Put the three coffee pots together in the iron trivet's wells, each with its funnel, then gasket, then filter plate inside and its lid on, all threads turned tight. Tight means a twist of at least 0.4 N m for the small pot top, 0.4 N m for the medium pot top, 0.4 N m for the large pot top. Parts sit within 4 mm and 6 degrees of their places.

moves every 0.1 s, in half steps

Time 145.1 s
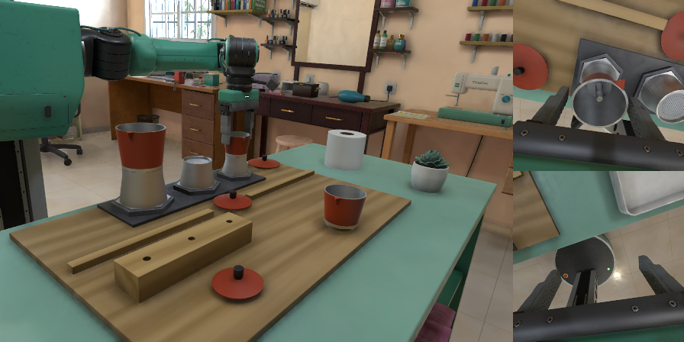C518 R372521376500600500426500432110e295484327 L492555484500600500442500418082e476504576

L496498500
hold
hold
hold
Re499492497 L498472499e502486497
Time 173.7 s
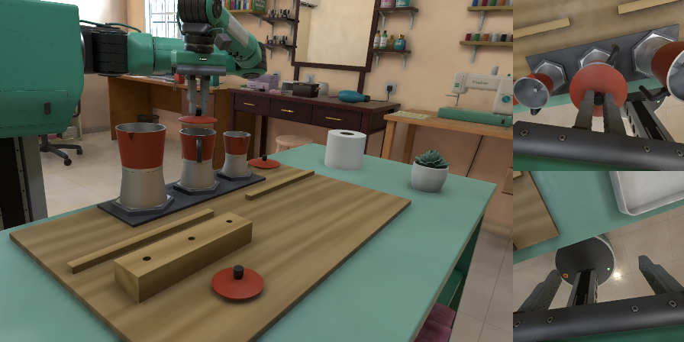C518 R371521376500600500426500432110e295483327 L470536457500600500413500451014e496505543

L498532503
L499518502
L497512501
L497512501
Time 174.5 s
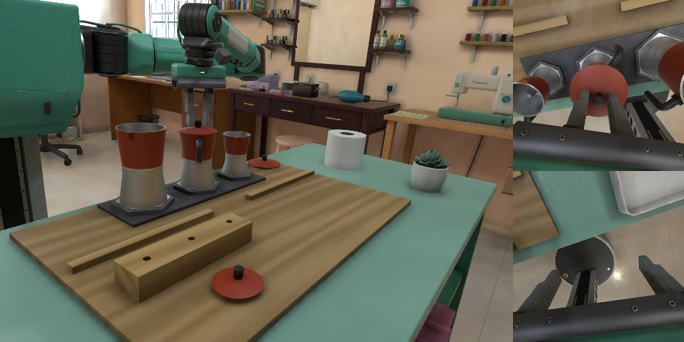C518 R371521376500600500426500432110e295483327 L471541458500600500413500451027e495507545

L497500501
hold
hold
hold
L497480501
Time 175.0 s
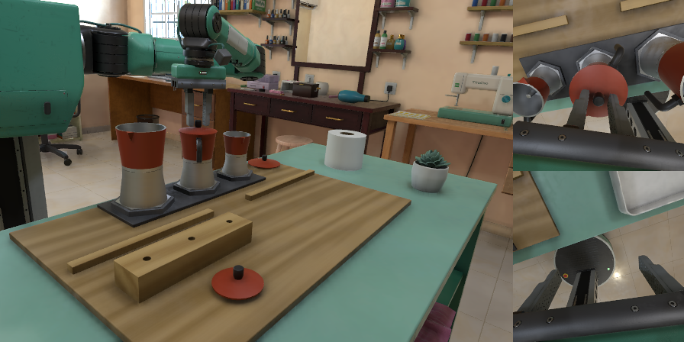C518 R371521376500600500426500432110e295483327 L470541458500600500413499451027e495507545

L499464497
L505466480
L512480459500498500500
L522502432500496500500e522500429
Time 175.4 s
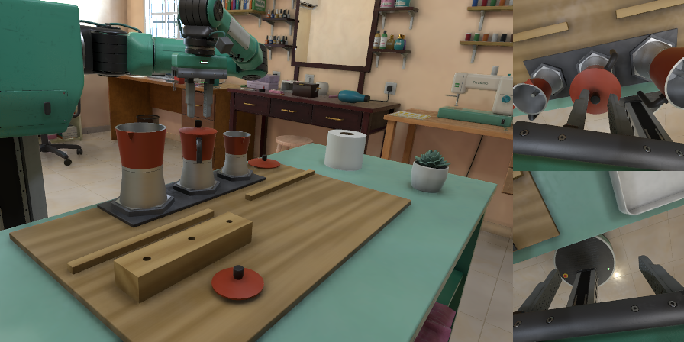C518 R371521376500600500426500432110e295483327 L472535453500600500413499450027e497506539

L529520413500496500504
L532528403501496498500
L530532402
L530532402498496499500
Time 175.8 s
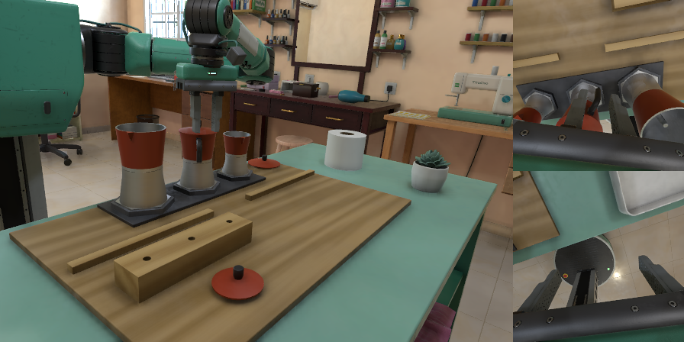C518 R372521375500600500426500432110e295483327 L479541433499600501414500448031e501508521

L532532403498496499500
L533532401498496499500
L533534401e498508414
L533534401498496499500
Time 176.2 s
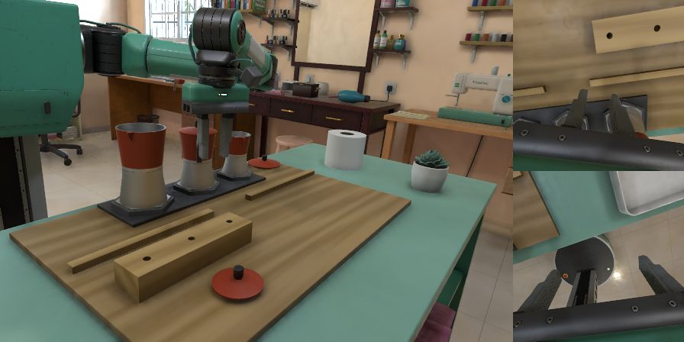C518 R371521376500600500426500432110e295483327 L485548412499600500416499446031e502511502

L533532401499496497500
L533532401499496497500
L533534401
L532534403498498499500
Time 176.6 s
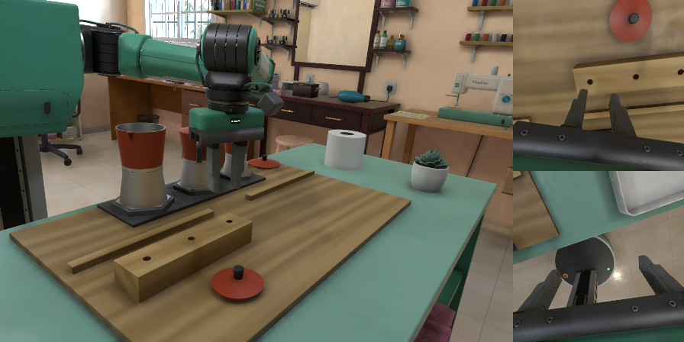C518 R371521375500600500426500432110e295483327 L493555391499600501417500444031e499513483

L532532403498496499500
L533534406
L530536414498496499500
L522538437
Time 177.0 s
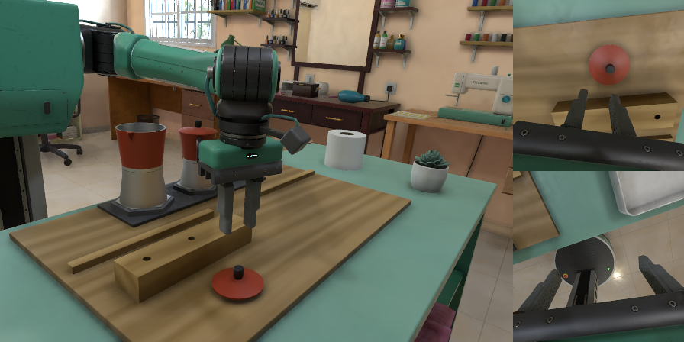C518 R371521375500600500426500432110e295483327 L499563370499600501419499441031e491514463

L513534461499496497500
L507520483
L504506498
hold
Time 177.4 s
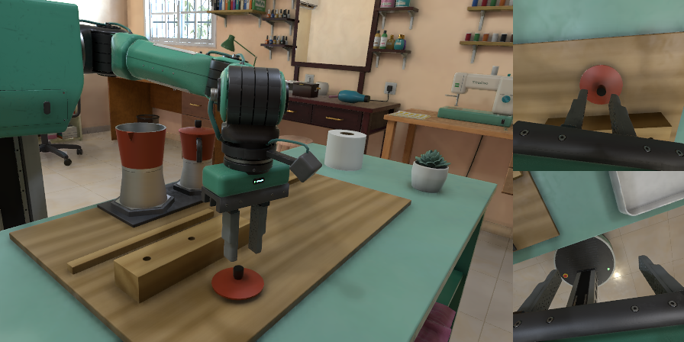C518 R371521375500600500426500432110e295483327 L501568365500600501420500440031e488516457

hold
hold
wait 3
L500498504
hold
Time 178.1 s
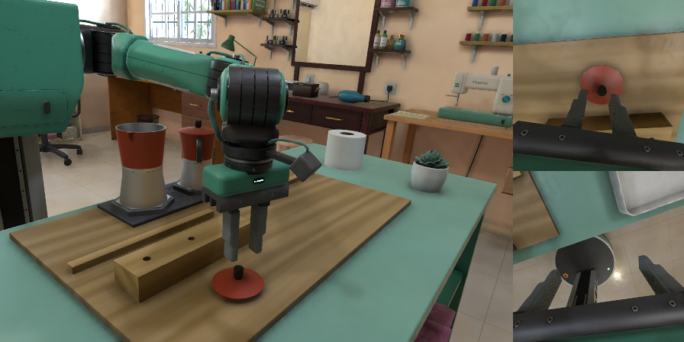C518 R371521375500600500426500432110e295483327 L501568365500600500420500440031e488516458

hold
hold
L494512499
L489528496
L491536500
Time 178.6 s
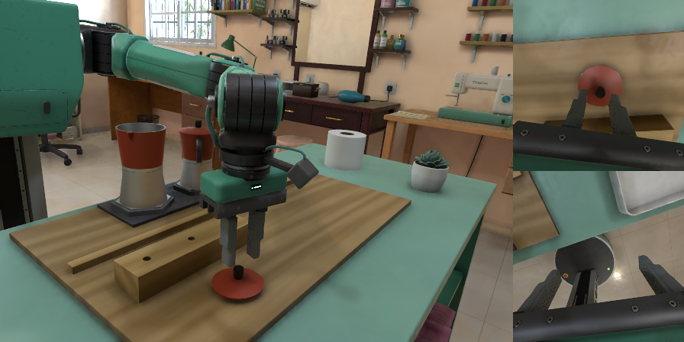C518 R371521375500600500426500432110e295483327 L500571365500600500420500440031e488517457

L496530502
L500518504
L499506502
L499500502
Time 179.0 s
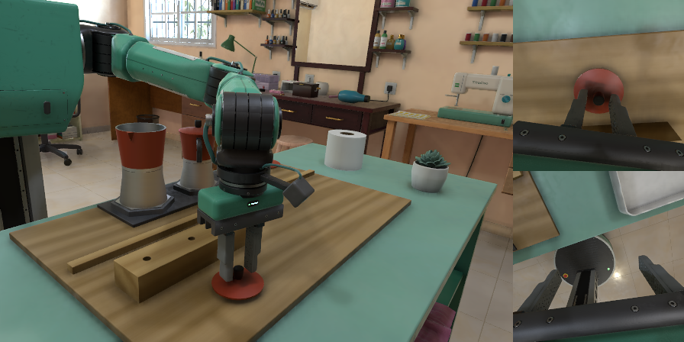C518 R371521375500600500426500432110e295483327 L500575365500600500420500440031e487519457

hold
L501498503498500499479
hold
hold
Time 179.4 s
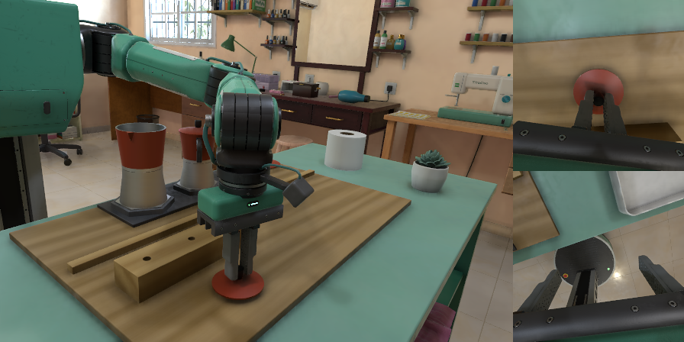C518 R371521375500600500426500432110e295483327 L500576364500600500420500440014e487519458

hold
hold
L499498502500500500496
L499498502500500500505
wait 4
L498488503
L498476503
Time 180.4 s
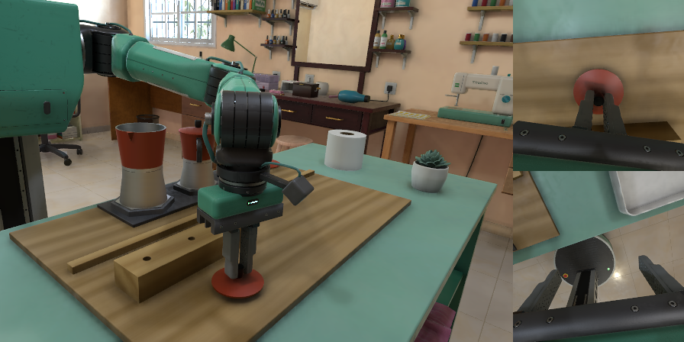C518 R371521375500600500426500432110e295483327 L500574365500600500420500440014e487519458

L498460503
L499446506
L498424520
L497408533
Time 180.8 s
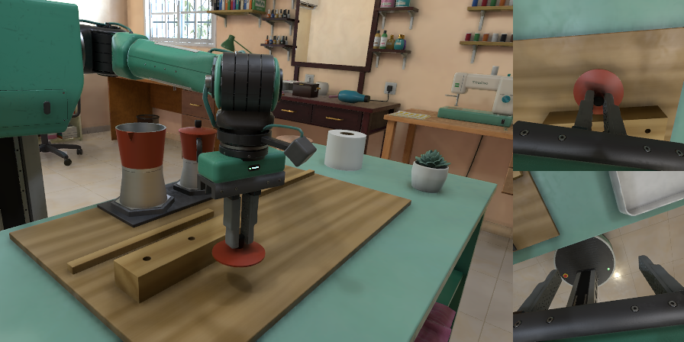C518 R371521375500600500426500432110e295483327 L499561367501600500420500440014e489514459

L495406553
L493414569501500503500
L493428586
L491442596
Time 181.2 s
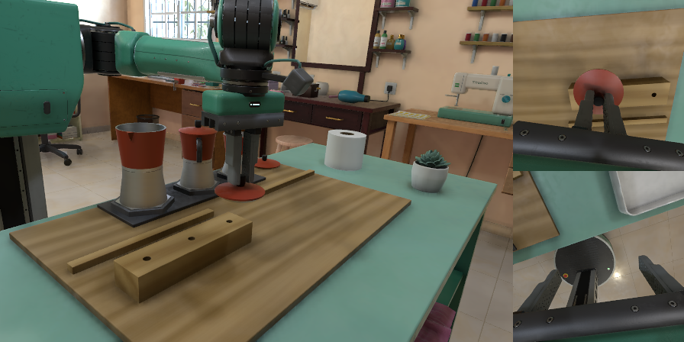C518 R371521375500600500426500432110e295483327 L498545382500600499420500440014e496507472

L490454602
Re504502500 L490462607e525476594
L488472610e520478599
L490480611e514488597
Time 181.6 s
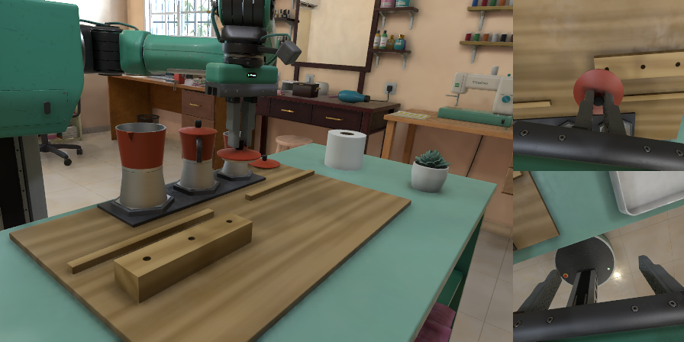C518 R371521376500600500426500432110e295483327 L496537404500600499420500440014e501503493

L489488613
L489492613
L489494613
L489496613
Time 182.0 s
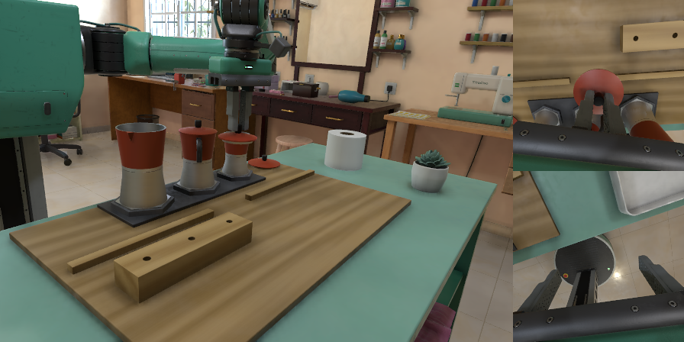C518 R371521376500600500426500432110e295483327 L495536428500600499420500440014e502503516

L487498612
L489498613
L489498613
L490498611
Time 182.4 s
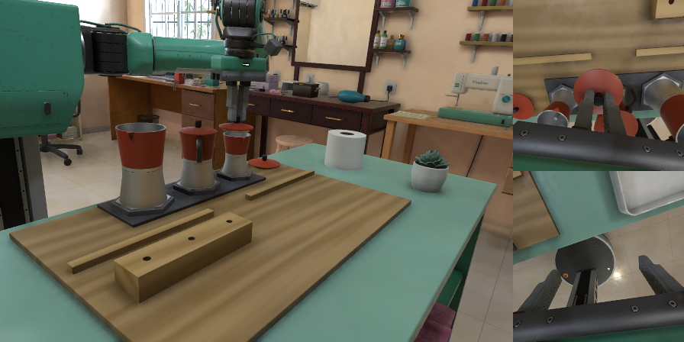C518 R371521376500600500426500432110e295483327 L493535452500600500420500440014e497504539

L488498610
L487498612
L488500610
L488502601
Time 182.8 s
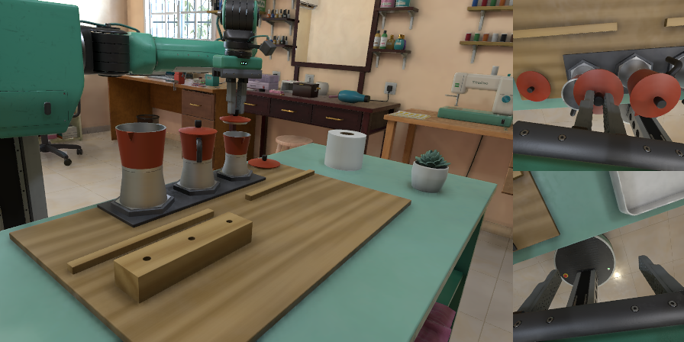C518 R371521376500600500426500432110e295483327 L491536475500600500420500440014e486504563

L492512576
L495520550
L496514523
hold
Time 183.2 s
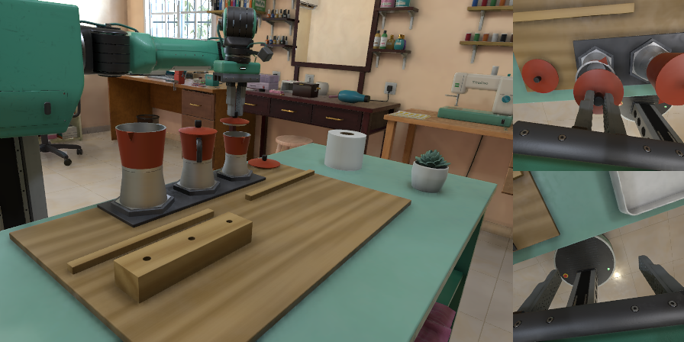C518 R372521376500600500426500432110e295484327 L490539484500600500420500440014e477503574

L498498499
hold
L497498501
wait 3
L497498498
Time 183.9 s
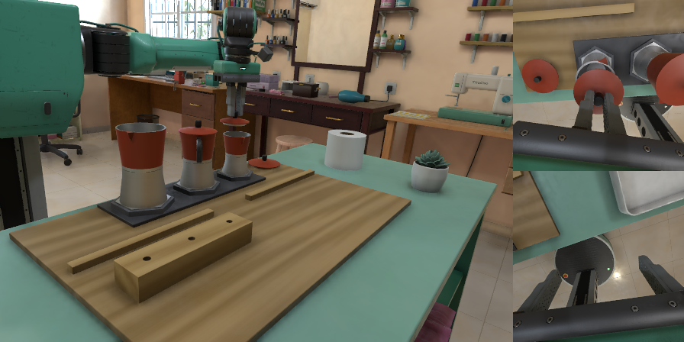C518 R372521376500600500426500432110e295483327 L490539484500600500420500440014e477503574

hold
hold
hold
L506518501
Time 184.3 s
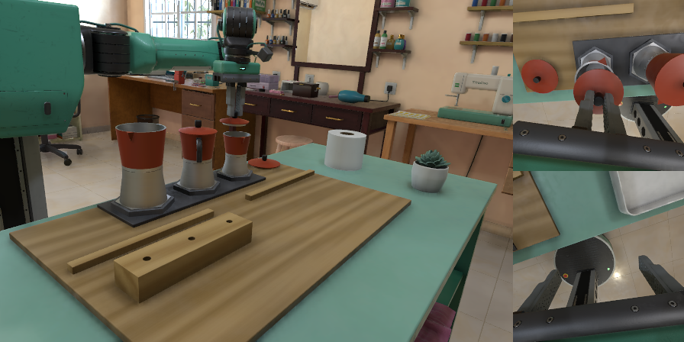C518 R372521376500600500426500432110e295483327 L490539484500600500420500440014e478503574

L512536502
L511536501
L502526501
L497514501
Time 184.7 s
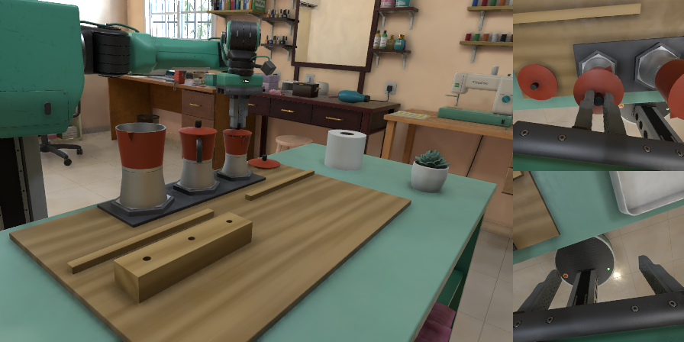C518 R372521376500600500426500432110e295483327 L492546484499600500420500440014e477504575

L497506501498500499513
hold
hold
hold
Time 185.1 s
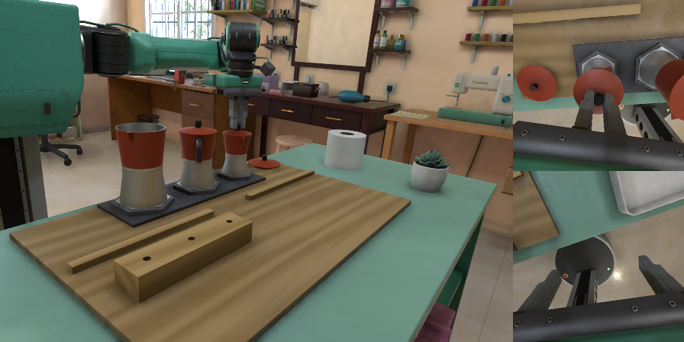C518 R371521376500600500426500432110e295483327 L492547484500600500420500440014e476503575

hold
hold
hold
hold
L497478501
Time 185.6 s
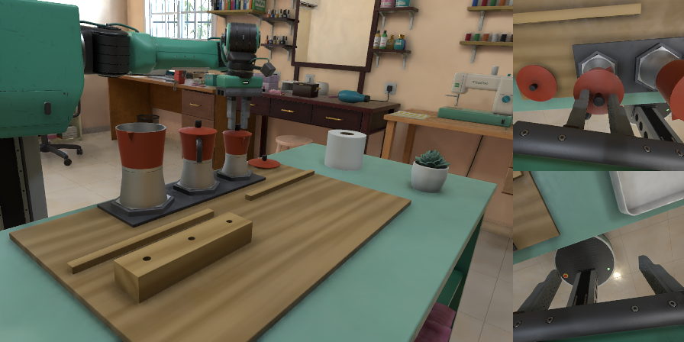C518 R372521376500600500426500432110e295484327 L492547484500600499420499440027e476503575

L499462502
L507466516500492500500
L515482534502486501500
L527504557500482500500
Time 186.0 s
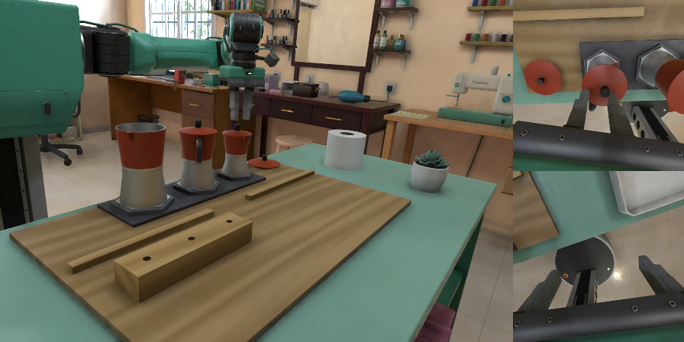C518 R372521376500600500426500432110e295484327 L494541487499600500423499436027e475503577

L537522572500482500504
L543534582501482498500
L543538582501482498500e448492544
L542546579500482500500e454498536
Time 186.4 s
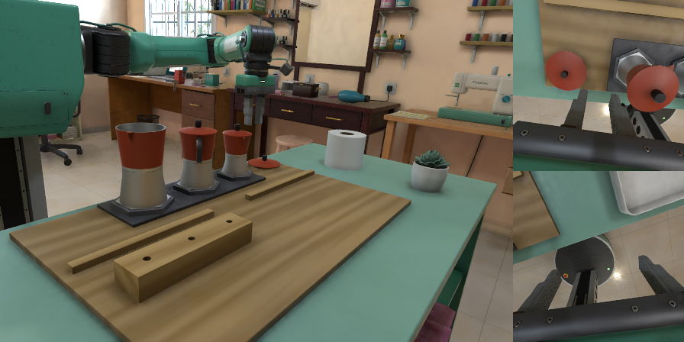C518 R371521376500600500426500432110e295483327 L503548503500600500433500426031e463501587

L539552573500482500500
L532564562501482498500
L522572547501480498500
L512562527501480498500
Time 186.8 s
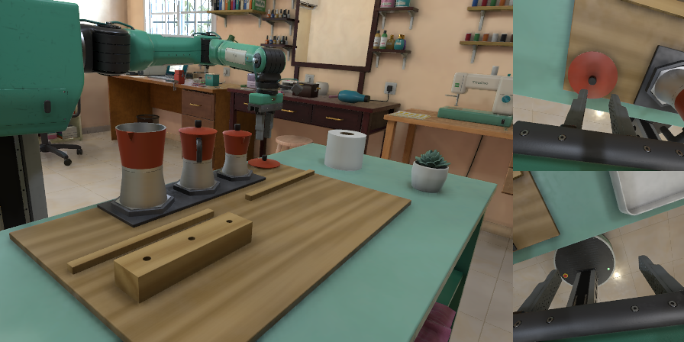C518 R372521376500600500426500432110e295483327 L511562516499600500443499418031e456499592

L504544514501482498500
L499522502
hold
L497498501500500500500
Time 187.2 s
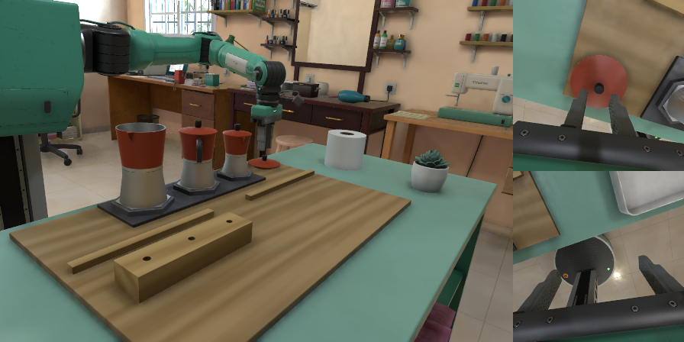C518 R372521376500600500426500432110e295483327 L511568518500600500450500413031e456499592

L497496501
hold
hold
L499512497
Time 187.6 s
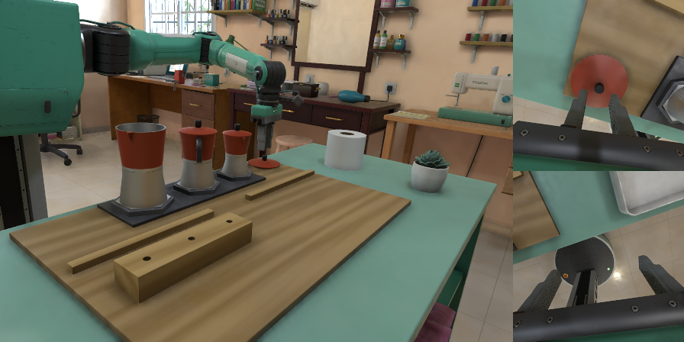C518 R372521376500600500426500432110e295483327 L511568518500600500450500413031e456499592

L500526496
L501532498
L500528500
L497518501
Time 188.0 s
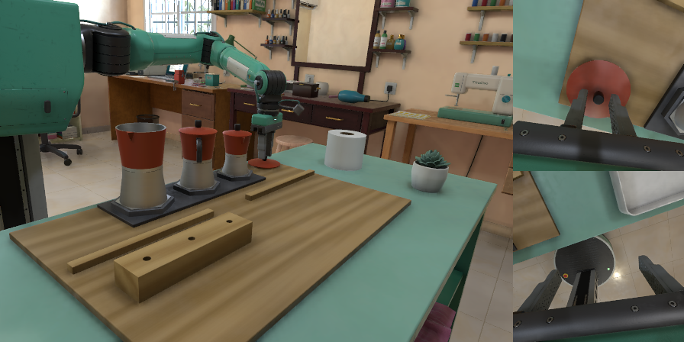C518 R372521376500600500426500432110e295483327 L512575517500600500450500413031e458499591

L496508500
hold
hold
L498496499500500500479
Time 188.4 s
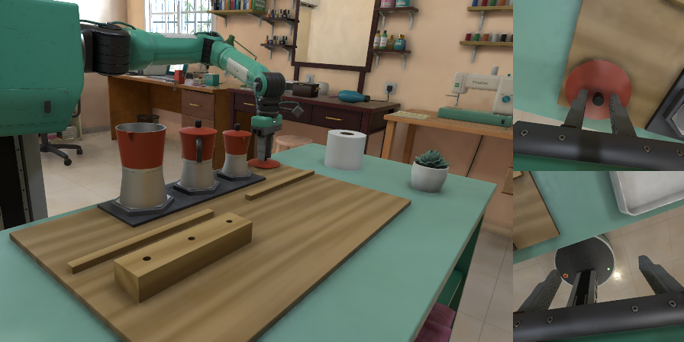C518 R372521376500600500426500432110e295483327 L512576517500600500450500413029e458499591

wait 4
L497498501500500500496
L497498501500500500505
hold
hold
L497488501e500508500
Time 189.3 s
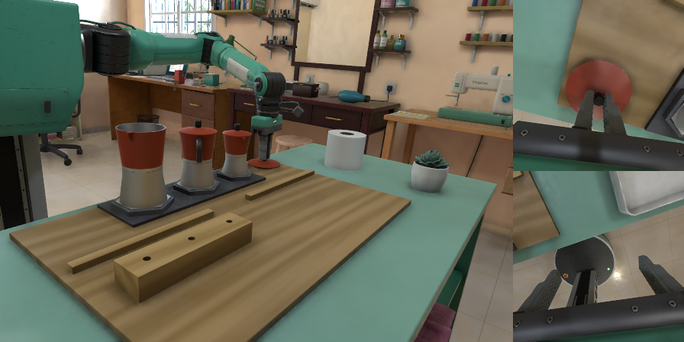C518 R372521376500600500426500432110e295483327 L512576517499600500450500413014e458499591

L497476501
L497460498
L495446497
L491424492
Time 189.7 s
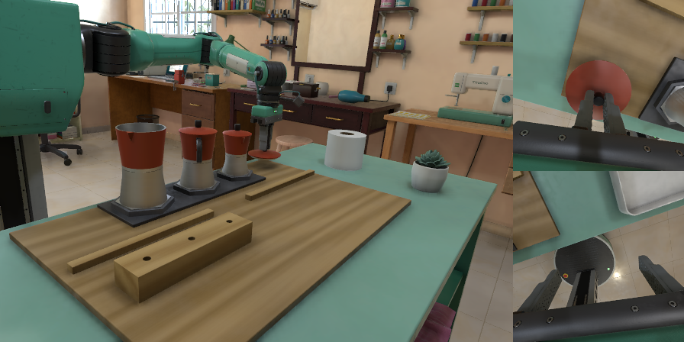C518 R372521376500600500426500432110e295483327 L511566517499600500450500413014e457499592

L487406486
L481398473e510508494
L472400461e520514489
L464410450500500500500e533514478
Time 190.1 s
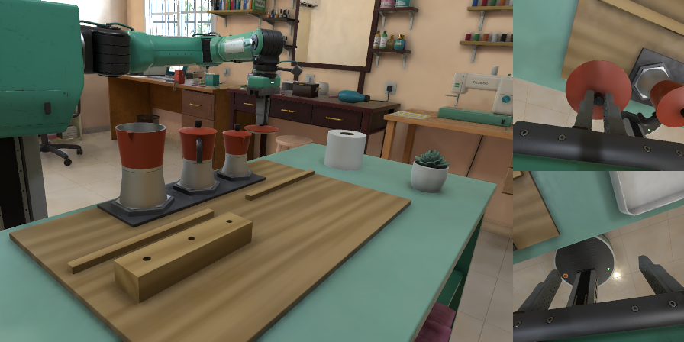C518 R372521376500600500426500432110e295483327 L507546511500600500450500413014e458501591

L457418439
L450430430
L445442423
L442454419
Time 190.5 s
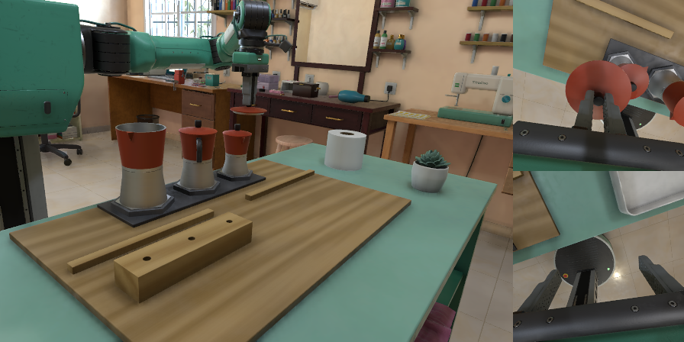C518 R372521376500600500426500432110e295483327 L497532495500600500450500413014e469502583

L440462415
L436470413
L436478413
L437484412
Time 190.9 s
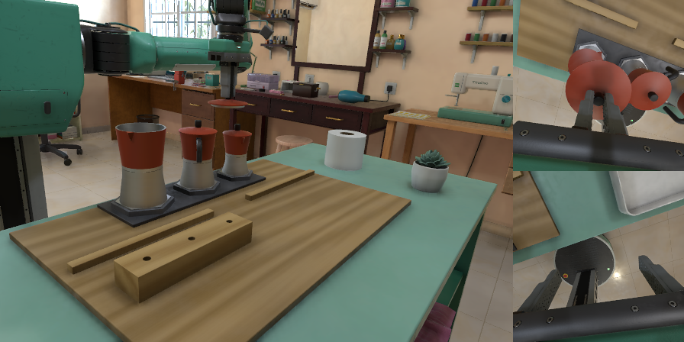C518 R372521376500600500426500432110e295483327 L484526477500600500450500413014e483503567

L436488411
L434490410e557494395
L436492411e551488386
L436492411e545490381
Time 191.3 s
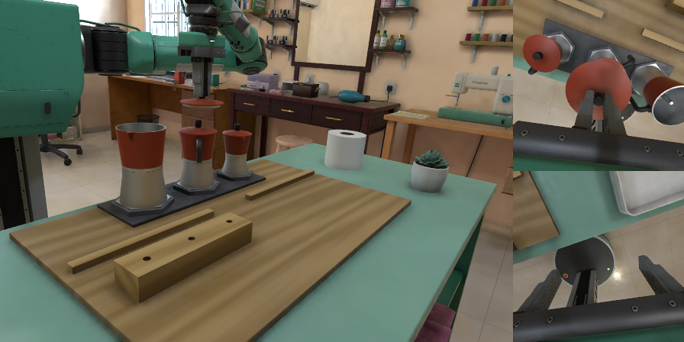C518 R372521376500600500426500432110e295483327 L470525458500600500450500413014e495501544

L436492411e535476382
L436490411e526464386
L435490412e517456390
L436494413e508456389
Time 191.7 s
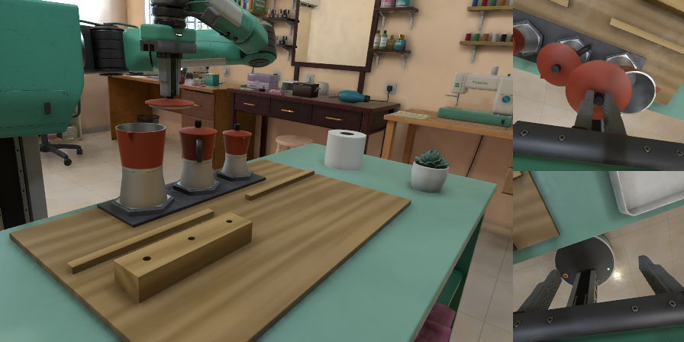C518 R371521376500600500426500432110e295483327 L457523439500600500450501413014e501495519

L442498419e502468395
L456510440
L472518464
L487514486
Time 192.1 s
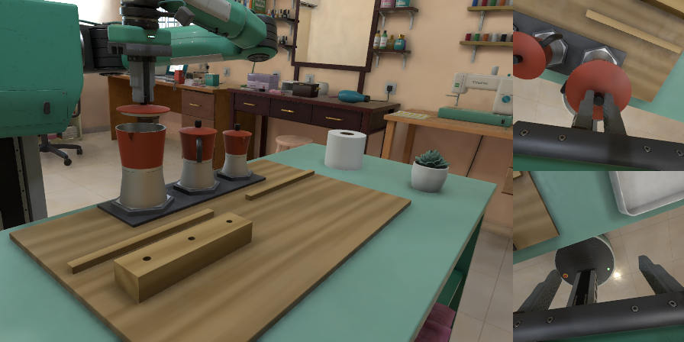C518 R371521375500600500426500432110e295483327 L449526427500600500450500413014e501491502

hold
L499500502
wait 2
L499498502
hold
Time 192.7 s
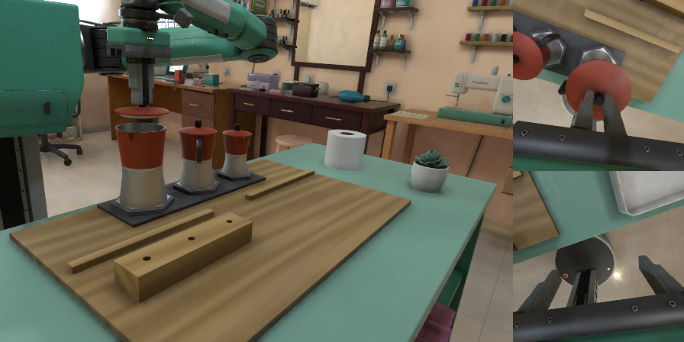C518 R371521376500600500426500432110e295483327 L449526427500600500450500413014e501491501

hold
hold
L500498504
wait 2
L499498502
hold
L495508504
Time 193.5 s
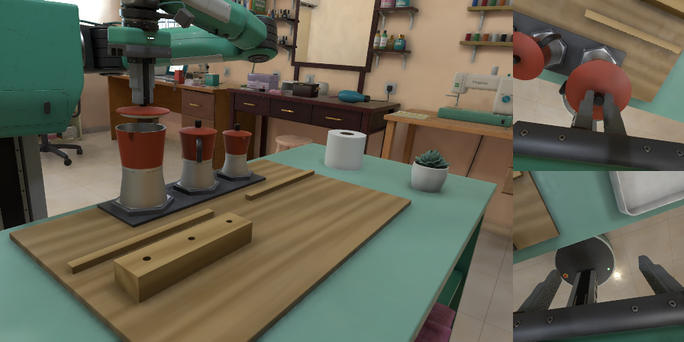C518 R371521375500600500426500432110e295483327 L449526427500600500450500413014e501491501

L489528507
L489534507
L495524504
L498514503
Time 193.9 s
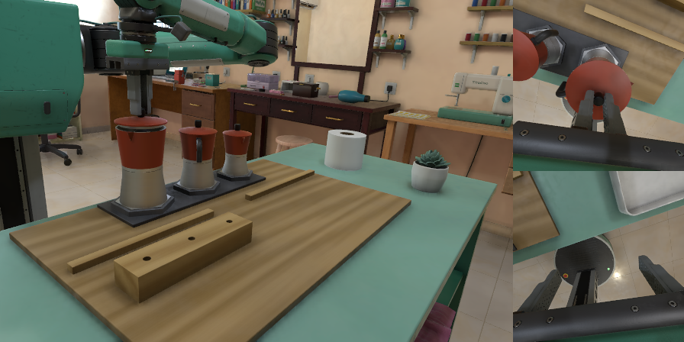C518 R371521376500600500426500432110e295483327 L447532428500600500450500413014e502494502

L498512503
L497510501
L498506499
L499502502500500500513
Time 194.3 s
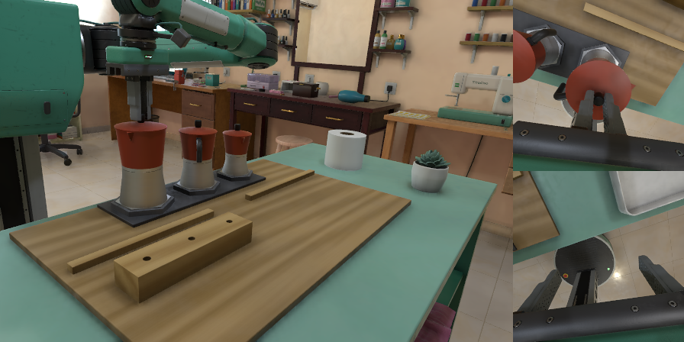C518 R371521376500600500426500432110e295483327 L447534428500600500450500413014e502495502

hold
hold
hold
hold
hold
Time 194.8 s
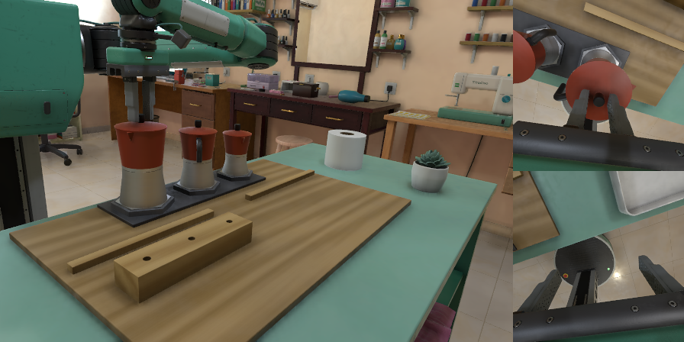C518 R371521376500600500426500432110e295483327 L447534428500600500450500413027e502496502

L499480502
L499462502500500500533
L499448502e497470498
L503444511
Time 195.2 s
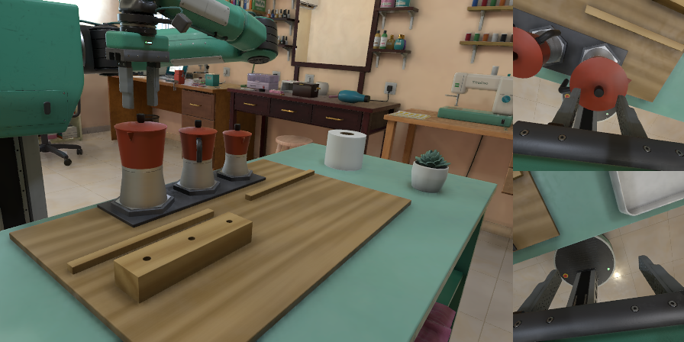C518 R371521375500600500426500432110e295483327 L447526428500600500450500413060e501492502

L514434531
L527430554e496466564
L537444576e491466594
L541464585e490490602
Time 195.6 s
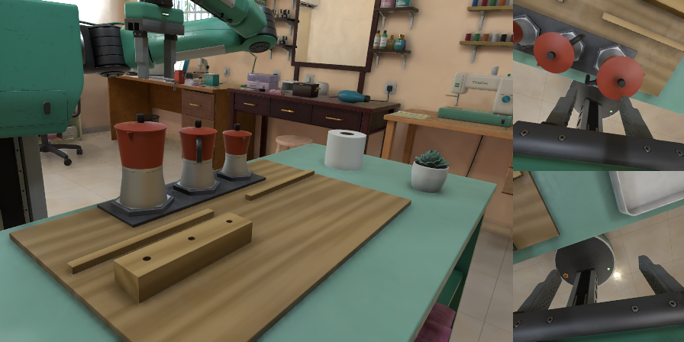C518 R371521376500600500426500432110e295483327 L454514441500600500450500413060e500485515

L534480570e492508583
L523488548
L512494523
hold
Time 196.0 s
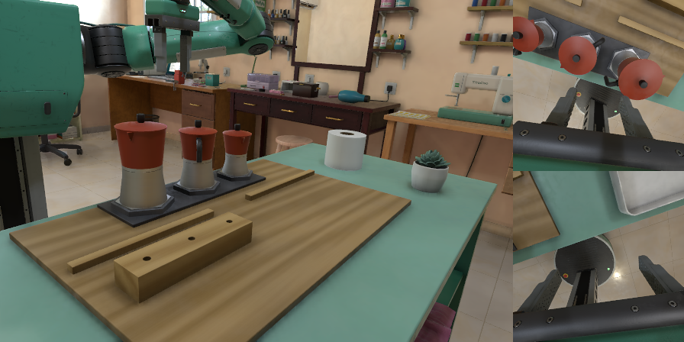C518 R371521376500600500426500432110e295483327 L459512449500600500450500413060e499486528

hold
hold
hold
hold
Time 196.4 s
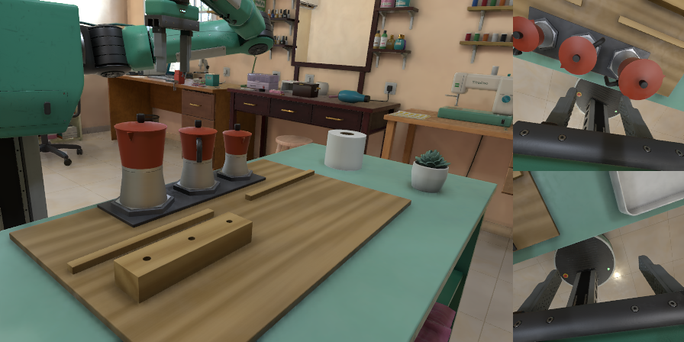C518 R371521376500600500426500432110e295483327 L459512449500600500450500413060e499486528

hold
hold
hold
hold
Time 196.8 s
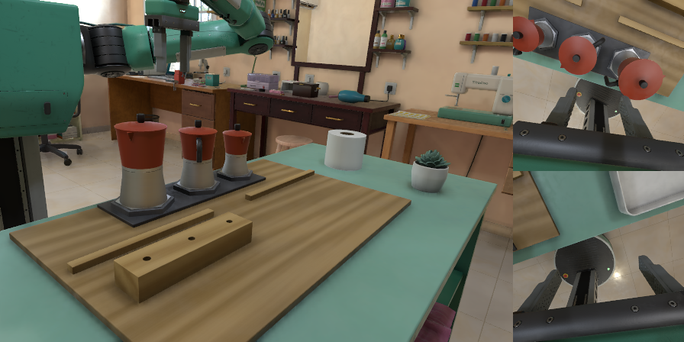C518 R371521376500600500426500432110e295483327 L459512449500600500450500413060e499486528

done
